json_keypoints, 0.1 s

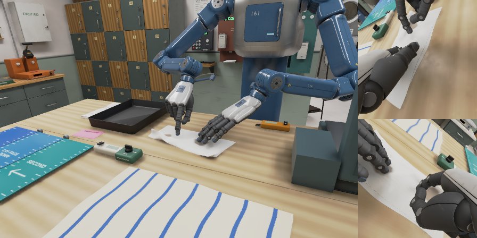R 635 -254 22, -1 0 -100, 100 -8 -1, 0, tips 47 111 134, 41 156 172, 7 57 91, -14 54 84, -31 53 78. L 646 -20 -6, -1 0 -100, -58 82 1, 42, tips 79 -148 105, 38 -204 137, 6 -218 145, -25 -205 138, -57 -174 121. Camera 1476 151 417, -83 -42 -37, -44 90 -4
{"right": {"points": [635.9, -254.0, 142.4, 624.9, -253.6, 22.5, 644.9, -255.1, 22.3], "thumb": [46.5, 111.1, 134.0], "index": [41.2, 156.3, 171.9], "middle": [7.4, 57.1, 91.2], "ring": [-14.3, 53.7, 83.8], "little": [-31.2, 53.4, 77.6]}, "left": {"points": [646.9, -20.3, 113.5, 627.9, 5.4, -6.2, 663.5, -44.9, -6.8], "thumb": [79.3, -147.7, 105.4], "index": [37.8, -203.7, 137.4], "middle": [6.2, -217.5, 144.8], "ring": [-24.8, -205.3, 138.0], "little": [-56.6, -174.4, 120.7]}}

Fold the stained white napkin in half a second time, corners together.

{"right": {"points": [635.8, -253.7, 134.1, 625.1, -253.1, 14.2, 645.5, -254.7, 14.1], "thumb": [46.4, 111.0, 134.0], "middle": [7.4, 57.1, 91.1], "ring": [-14.4, 53.8, 83.5], "little": [-30.9, 53.4, 77.7]}, "left": {"points": [646.3, -20.4, 106.4, 627.9, 4.8, -13.4, 663.5, -45.4, -13.7], "thumb": [78.9, -147.9, 105.5], "index": [37.8, -203.2, 137.6], "middle": [6.2, -217.5, 144.7], "little": [-56.4, -174.5, 121.0]}}
